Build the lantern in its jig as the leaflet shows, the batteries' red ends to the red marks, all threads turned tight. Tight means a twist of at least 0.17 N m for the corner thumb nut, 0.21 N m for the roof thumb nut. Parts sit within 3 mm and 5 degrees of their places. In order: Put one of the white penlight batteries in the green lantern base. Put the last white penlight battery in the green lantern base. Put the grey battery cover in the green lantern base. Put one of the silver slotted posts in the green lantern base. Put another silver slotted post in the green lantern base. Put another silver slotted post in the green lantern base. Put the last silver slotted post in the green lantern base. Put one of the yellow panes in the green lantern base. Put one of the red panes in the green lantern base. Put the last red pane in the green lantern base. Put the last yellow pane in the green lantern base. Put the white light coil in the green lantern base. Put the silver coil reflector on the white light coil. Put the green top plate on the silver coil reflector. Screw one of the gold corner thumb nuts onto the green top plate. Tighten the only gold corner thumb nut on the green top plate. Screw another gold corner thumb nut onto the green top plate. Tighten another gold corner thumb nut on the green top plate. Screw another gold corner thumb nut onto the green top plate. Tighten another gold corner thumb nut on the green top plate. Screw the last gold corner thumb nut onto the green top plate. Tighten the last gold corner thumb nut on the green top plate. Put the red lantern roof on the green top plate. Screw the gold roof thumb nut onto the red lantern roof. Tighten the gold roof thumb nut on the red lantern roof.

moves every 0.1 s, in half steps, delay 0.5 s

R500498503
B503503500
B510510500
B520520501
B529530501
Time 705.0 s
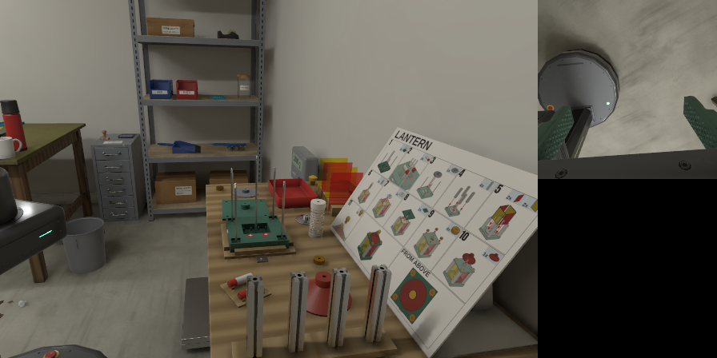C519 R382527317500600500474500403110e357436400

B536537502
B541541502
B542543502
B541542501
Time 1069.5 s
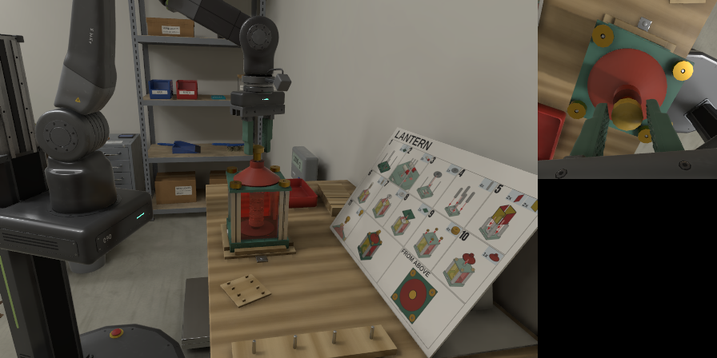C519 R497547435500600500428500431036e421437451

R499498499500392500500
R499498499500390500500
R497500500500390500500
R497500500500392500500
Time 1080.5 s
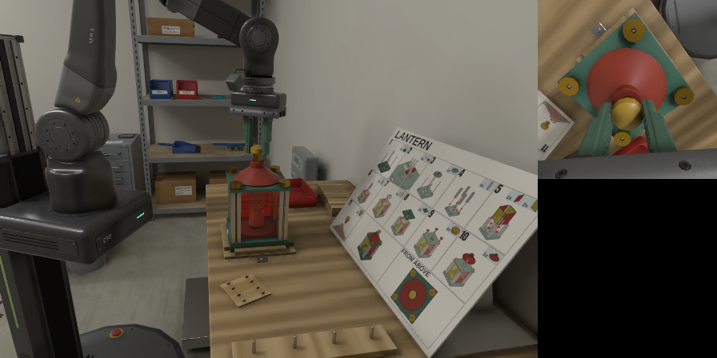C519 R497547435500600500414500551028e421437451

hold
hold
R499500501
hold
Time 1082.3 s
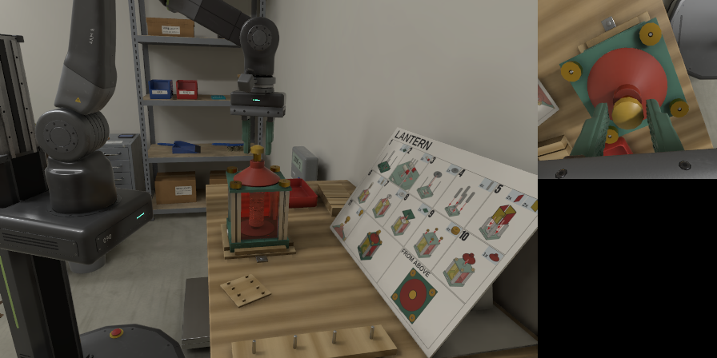C519 R497547435500600500400500496036e421437451

R499500501500390500500
R497500500500392500500
R499498499500392500500
R499498499500392500500
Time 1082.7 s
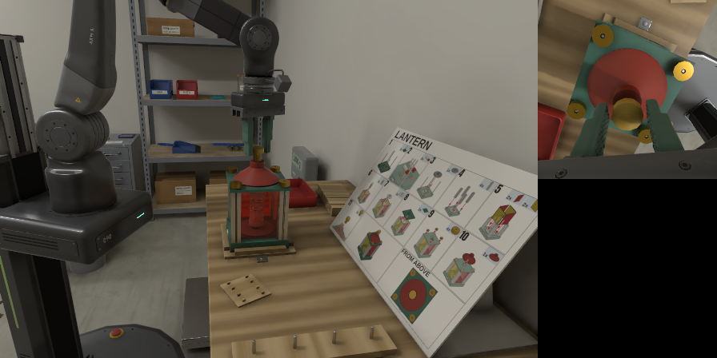C519 R497547435500600500428500431036e421437451

R497498500500392500500
R497500500500390500500
R499500501500390500500
R500500500500392500500
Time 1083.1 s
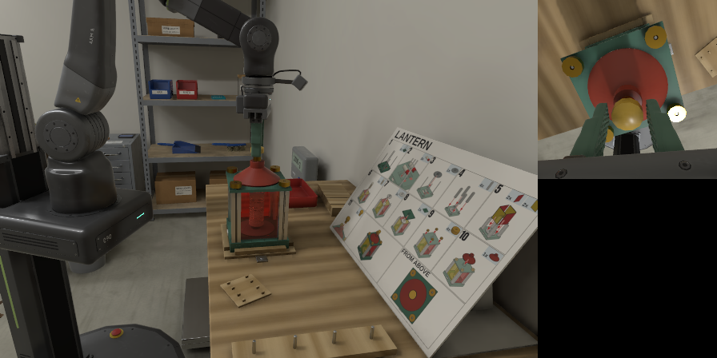C519 R497547435500600500513500401036e421437451

R500498500500392500500
R497498500500392500500
R497498500500390500500
R497500500500390500500
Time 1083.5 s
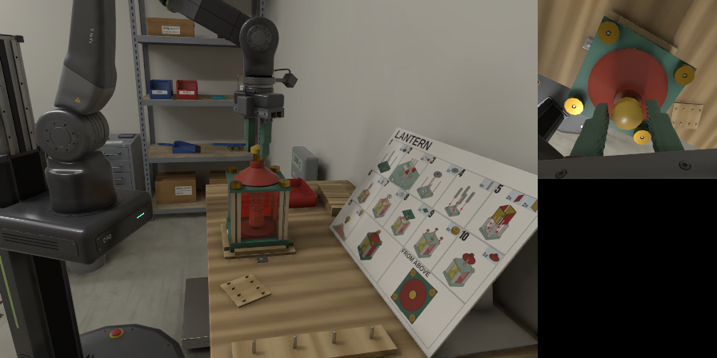C519 R497547435500600500576500435036e421437451

R499500499500392500500
R499498499500392500463
R500498500501392499500
R499500501501398499500
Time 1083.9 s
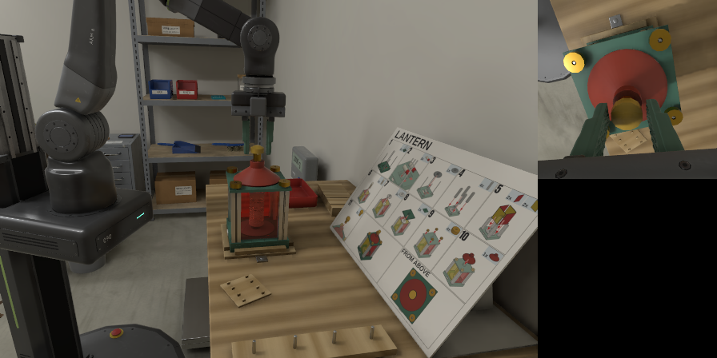C519 R497547435500600500599500511036e421438451

R497500500500434500500
R497500500500480500500
R497500500500538500500
R497500500500586500500
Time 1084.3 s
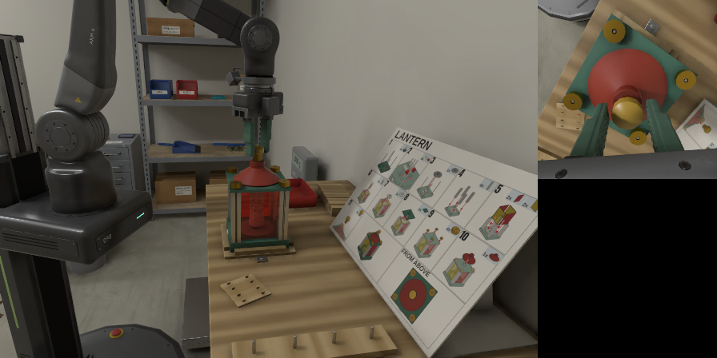C519 R497547435500600500559500581036e421438451

R497500500500606500500
R497500500500610500500
R497500500500610500500
R499500501500610500500
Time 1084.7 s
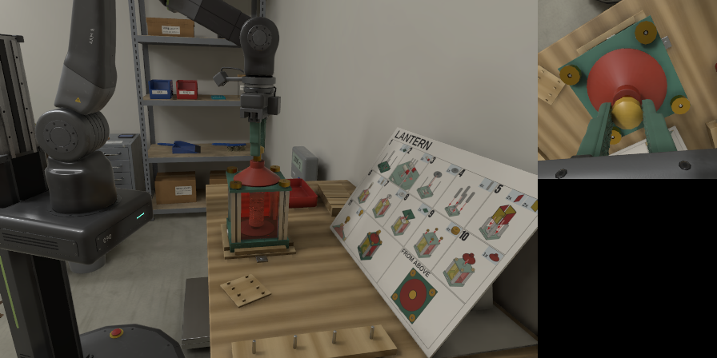C519 R497547435500600500528500596028e421437451

R499500501500610500500
R499500501500608500500
R499500501500608500500
R499500501500610500500
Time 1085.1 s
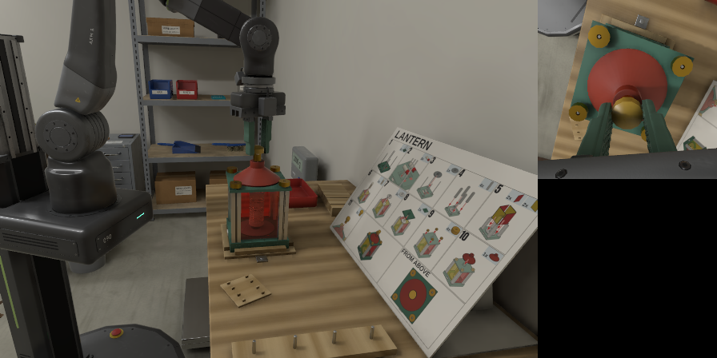C519 R497547435500600500592500538028e421437451

R500500500500610500500
R500500500500610500500
R500500500500610500500
R500500500500610500500
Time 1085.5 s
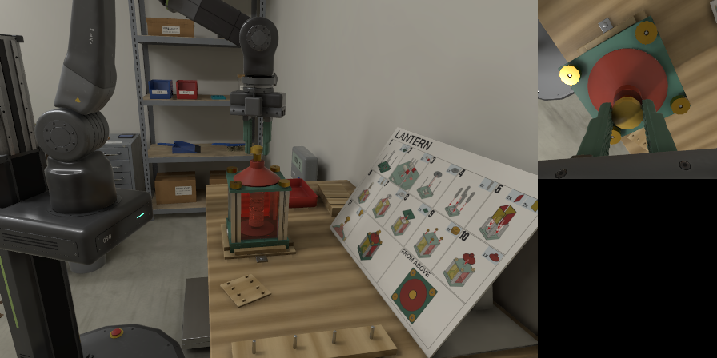C519 R497547435500600500590500457028e421437451

R500500500500610500500
R500500500500608500500
R500500500500608500500
R500500500500610500500
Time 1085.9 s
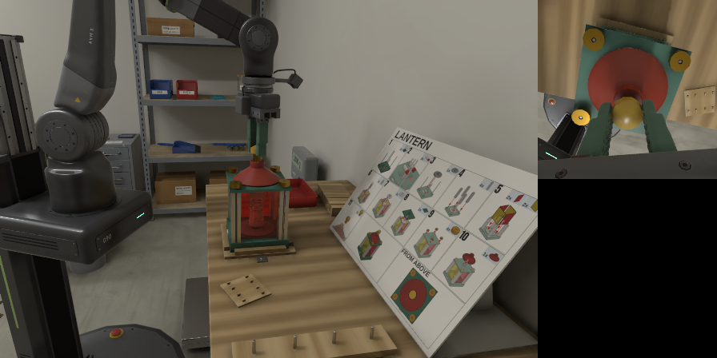C519 R497547435500600500539500408028e421437451

R500500500500610500500
R500500500500610500500
R499500499500610500500
R499500499500610500500
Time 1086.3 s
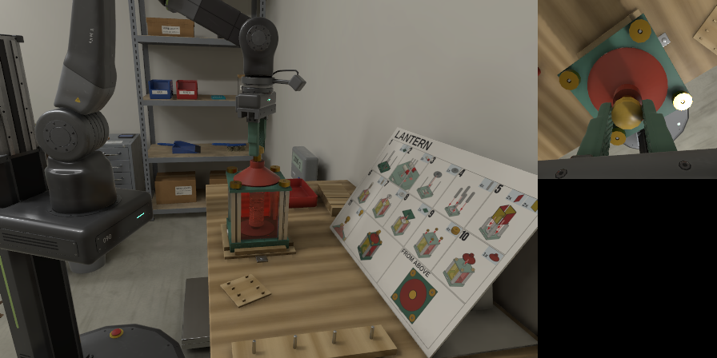C519 R497547436500600500449500414028e421437451

R499500499500610500500
R499500499500610500500
R499500499500608500500
R499500499500608500500
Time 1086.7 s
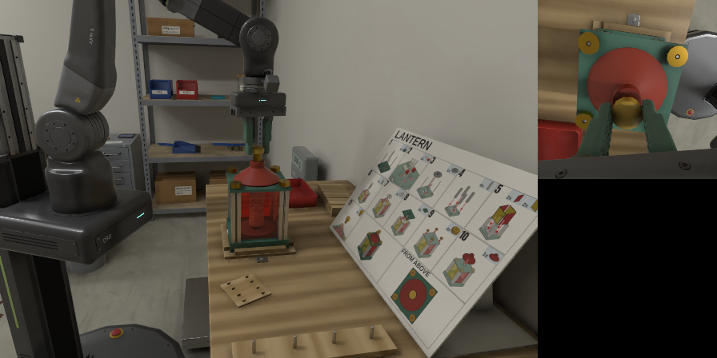C519 R497548436500600500404500470028e421437451

R499500499500610500500
R499500499500602500510
R499500499500564500508
R497500500500524500500
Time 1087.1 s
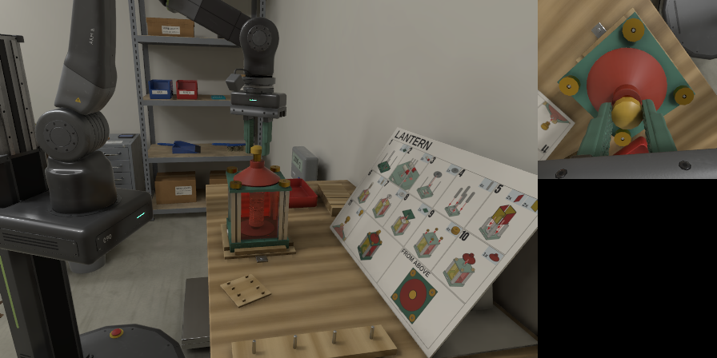C519 R497548436500600500414500551028e421437451

hold
hold
hold
hold
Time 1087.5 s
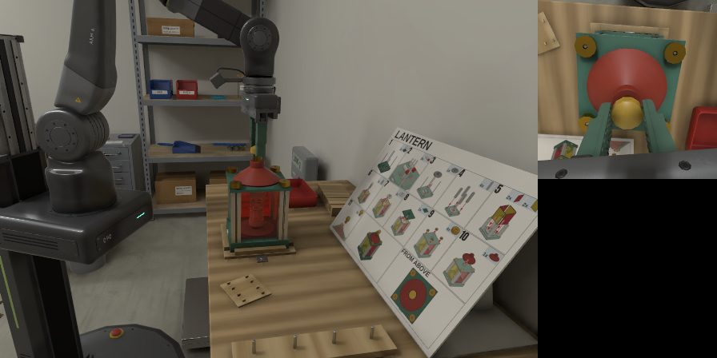C519 R497548435500600500476500597038e421438451

hold
R499498499500454500500
R499498499500406500500
R499498499500392500500
R499500501500392500500
R499500501500390500500
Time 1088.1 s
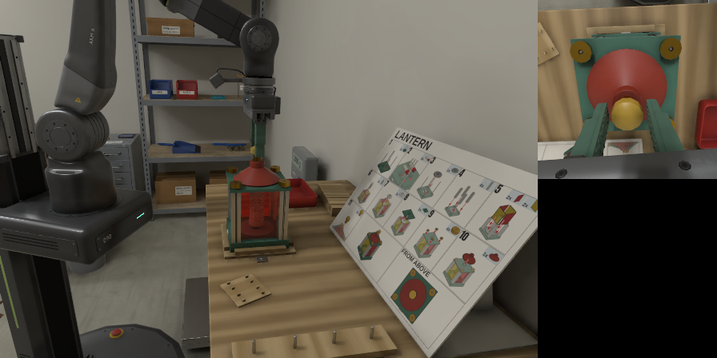C519 R497548435500600500478500597036e421438451

R497500500500390500500
R499498499500392500500
R499498499500392500500
R497498500500392500500
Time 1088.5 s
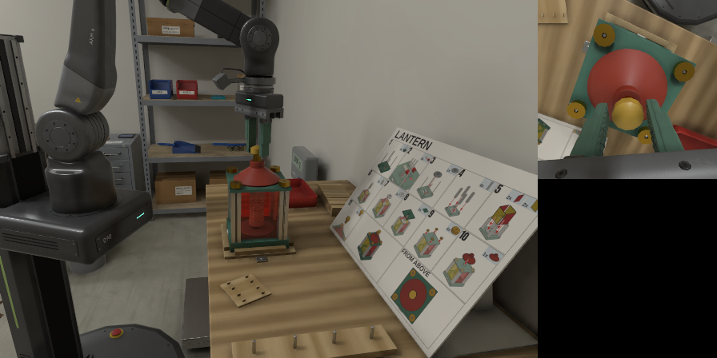C519 R497548435500600500430500571036e421438451

R497500500500390500500
R500500500500390500500
R500498500500392500500
R497498500500392500500
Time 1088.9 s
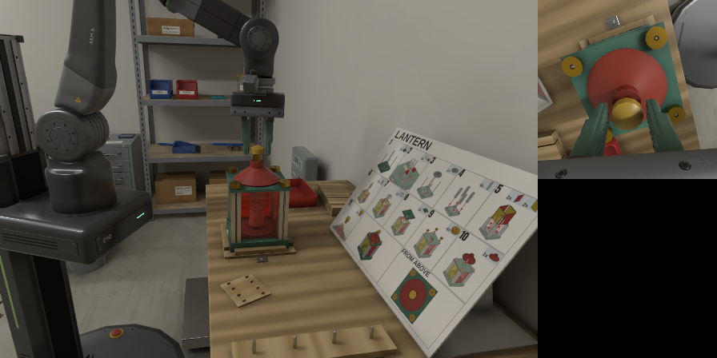C519 R497548435500600500400500496036e421438451

R497498500500392500500
R499500499500392500500
R500500500500390500500
R499500501500390500500
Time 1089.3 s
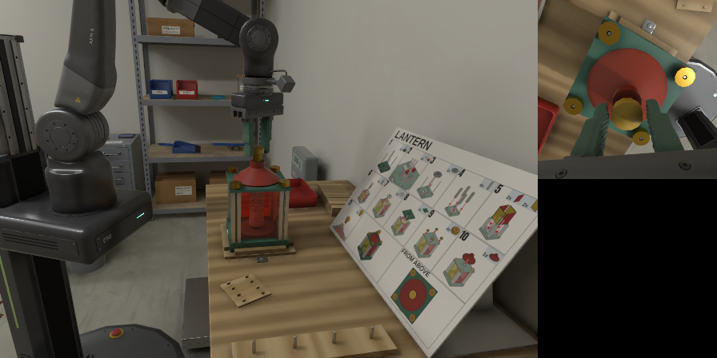C519 R497548435500600500436500423036e421437451

R497498500500392500500
R497498500500392500500
R499498499500392500500
R500500500500390500500
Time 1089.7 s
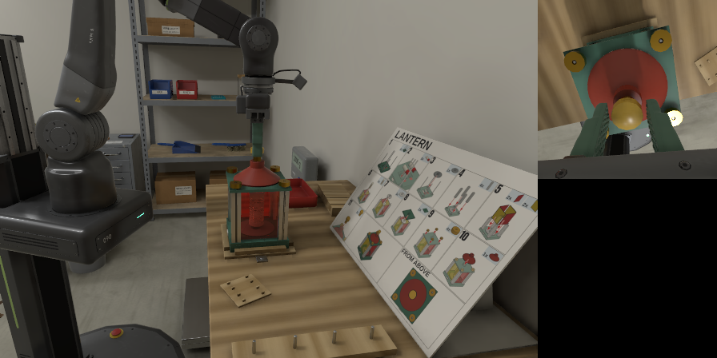C519 R497548435500600500513500401036e421437451

R499500501500390500500
R497500500499392499500
R497498500499392499500
R497498500500392500500
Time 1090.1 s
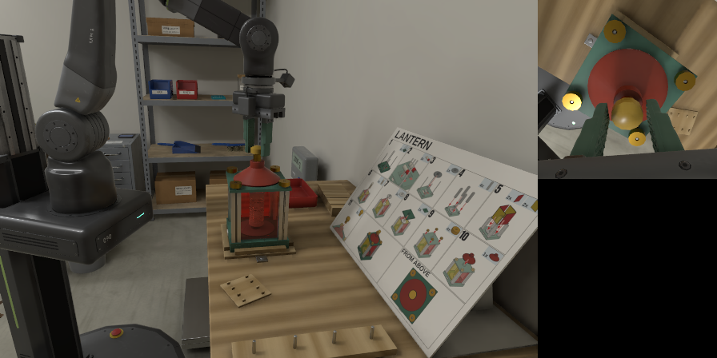C519 R497548435500600500582500442036e421437451

R499498499500392500463
R499500499500390500500
R500500500500398500500
R499500501500434500500
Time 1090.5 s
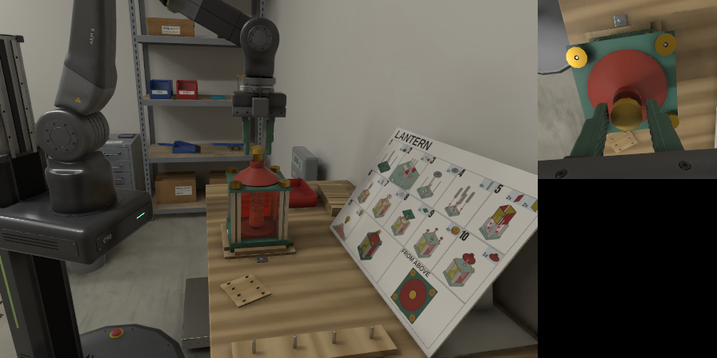C519 R497548435500600500598500522036e421438451

R497498500500480500500
R497498500500538500500
R497498500500586500500
R497498500500606500500
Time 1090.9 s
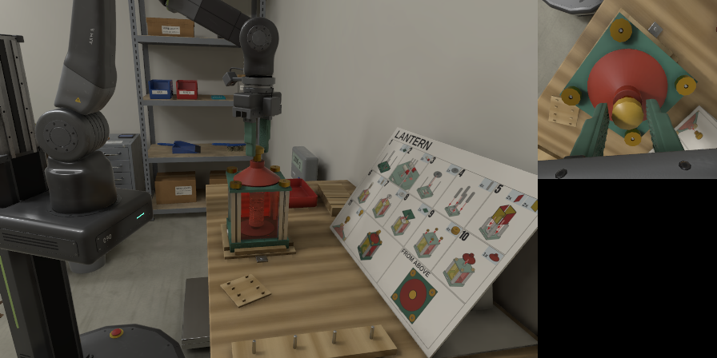C519 R497548435500600500550500587036e421437451

R497498500500610500500
R497498500500610500500
R499498501500610500500
R499498501500610500500
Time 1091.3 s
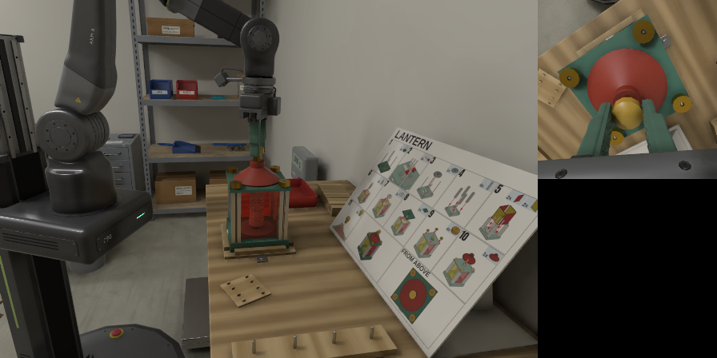C519 R497548435500600500535500594028e421438451

R499498501500610500500
R499498501500610500500
R499498501500608500500
R499498501500608500500
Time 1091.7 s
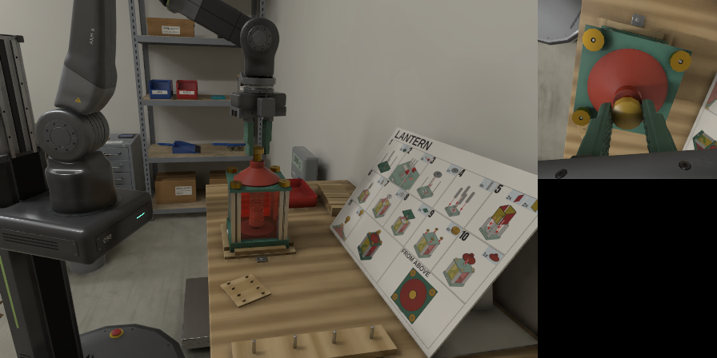C519 R497548435500600500596500528028e421438451

R500498500500610500500
R500498500500610500500
R500498500500610500500
R500498500500610500500
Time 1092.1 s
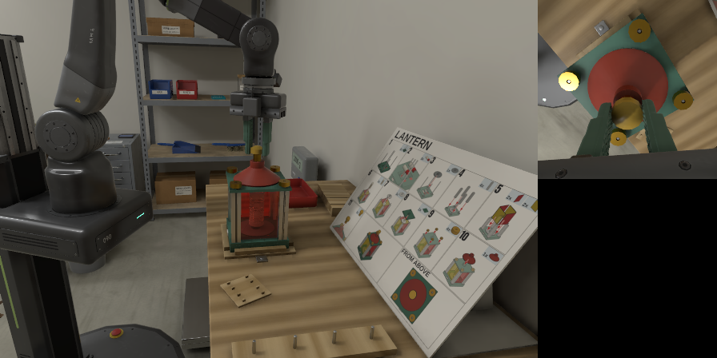C519 R497548435500600500590500457028e421438451

R500498500500610500500
R499498499500610500500
R497498500500612500500
R497500500500612500500
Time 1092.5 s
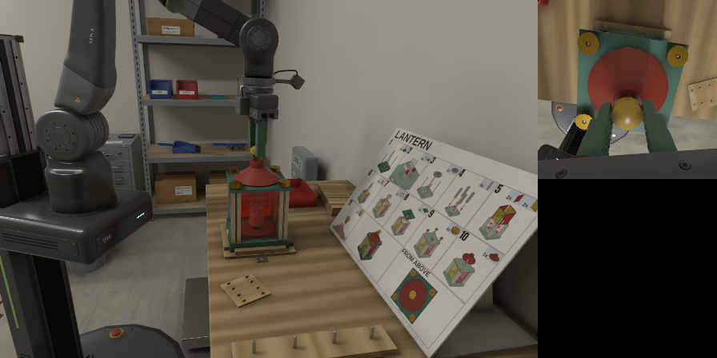C519 R497548435500600500529500404028e421438451

R499500501500612500500
R499500501500612500500
R499500501500610500500
R500500500500610500500
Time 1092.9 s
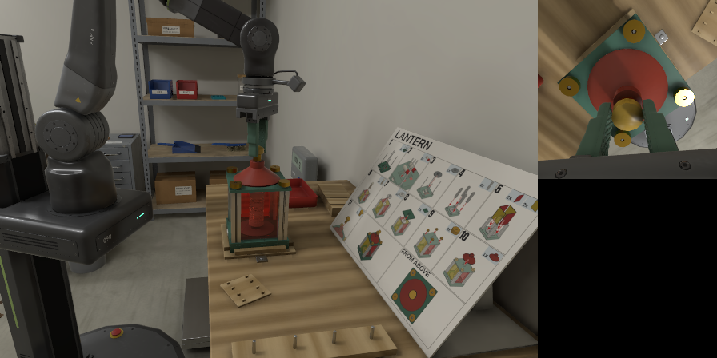C519 R497548435500600500449500414030e421438451

R499498499499612499500
R499498499499612499500
R500500500500612500500
R500500500500612500500
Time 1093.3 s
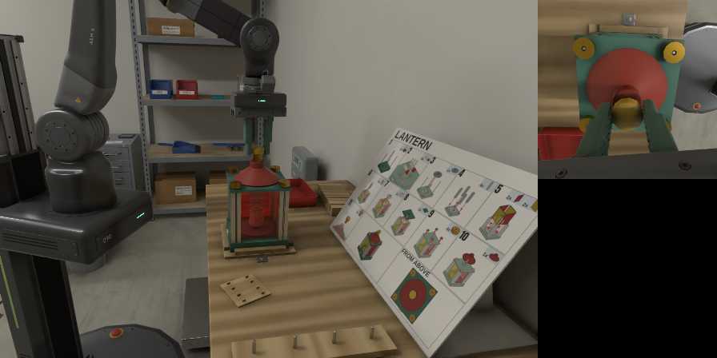C519 R497548435500600500402500480030e421438451

R499500499500604500510
R499500499499566499507
hold
R500498500500504500500
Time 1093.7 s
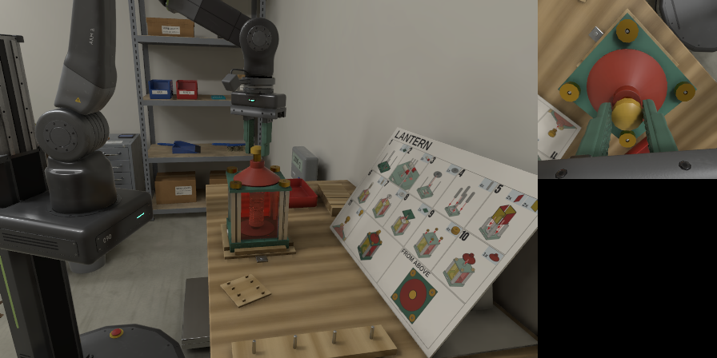C519 R497548435500600500419500559030e421438451

hold
R497500500
hold
hold
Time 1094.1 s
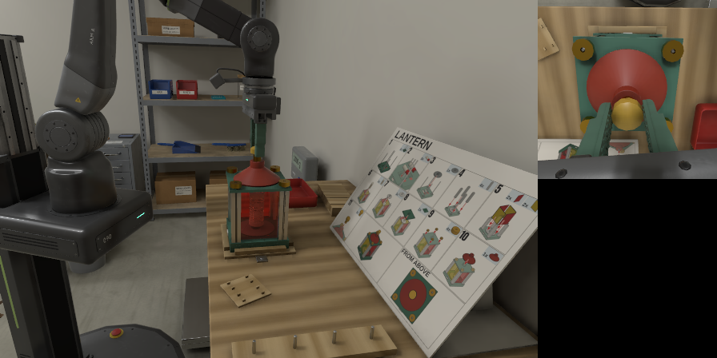C519 R497548435500600500475500597029e421438451

hold
R499498499500454500500
R499498499500408500500
R499498501501392499500
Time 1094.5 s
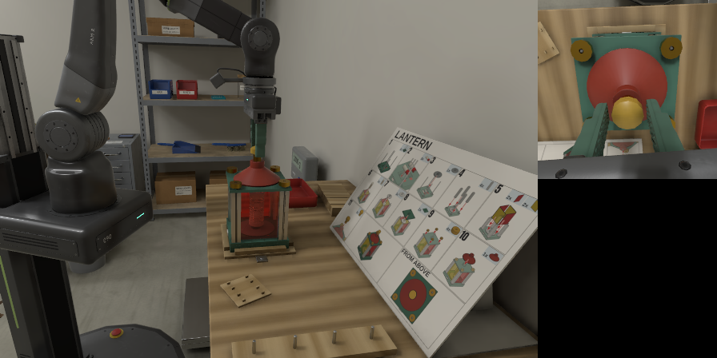C519 R497548435500600500477500597037e421438451

R499500501501392499500
R499500499500392500500
R499498499500390500500
R497498500500390500500
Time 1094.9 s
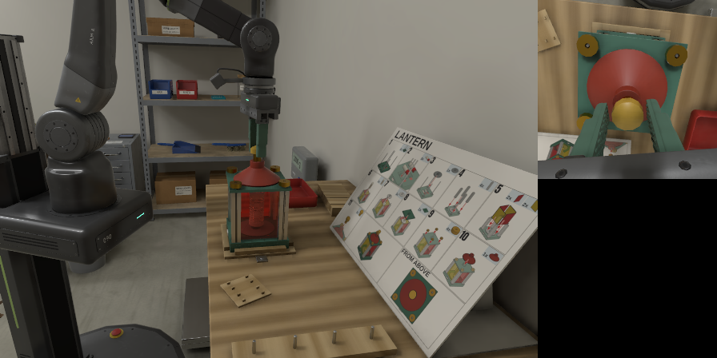C519 R497548435500600500446500584037e421438451

R497500500500392500500
R499500501500392500500
R500498500500390500500
R499498499500390500500
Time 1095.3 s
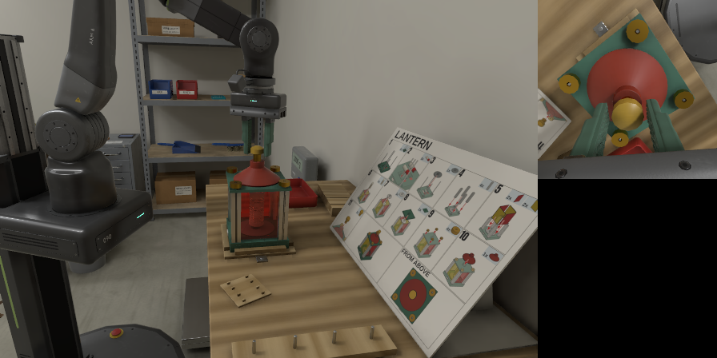C519 R497548435500600500404500527037e421438451

R497500500500392500500
R497500500500392500500
R500498500500392500500
R500498500500392500500
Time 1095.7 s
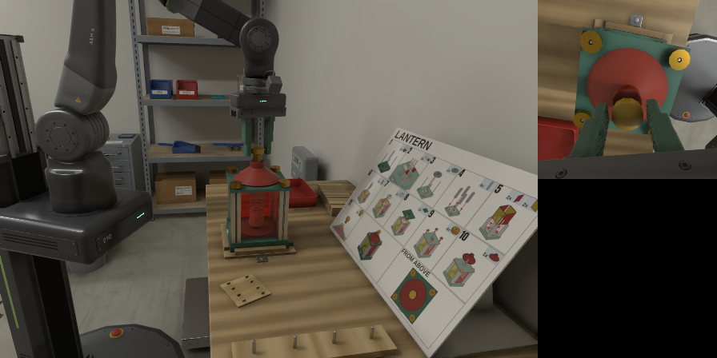C519 R497548436500600500415500447037e421438451

R497500500500390500500
R497500500500390500500
R497498500500392500500
R499498499500392500500
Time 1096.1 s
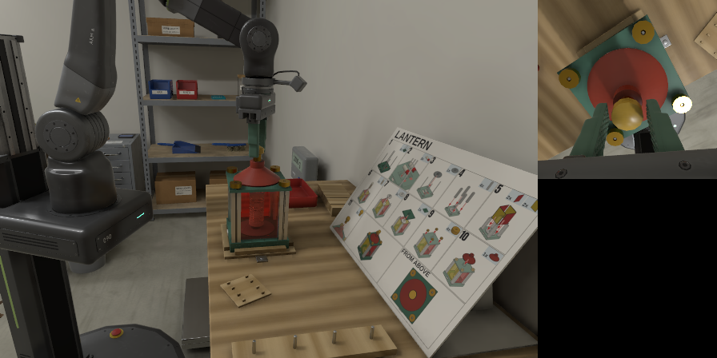C519 R497548435500600500482500402037e421438451

R499498499500392500500
R499500501500392500500
R499500501500390500500
R497500500500390500500
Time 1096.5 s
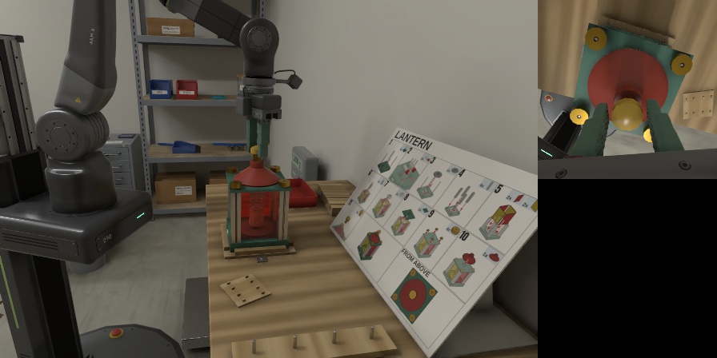C519 R497548435500600500568500427037e421438451

R499498499500392500500
R499498499501392499500
R499498499501392499463
R497500500500392500500
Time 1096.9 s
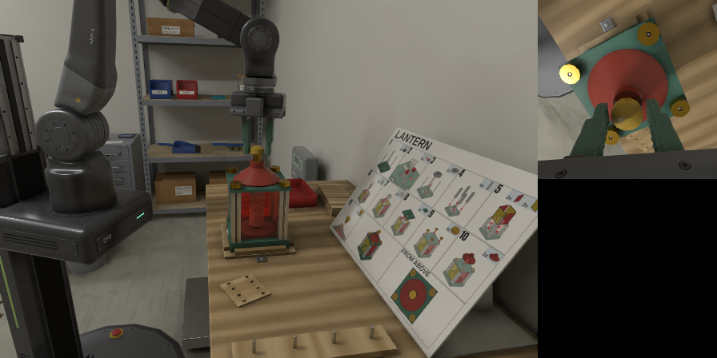C519 R497548436500600500600500491037e421438451

R499500501500398500500
R499498501500434500500
R499498499500478500500
R499498499500534500500
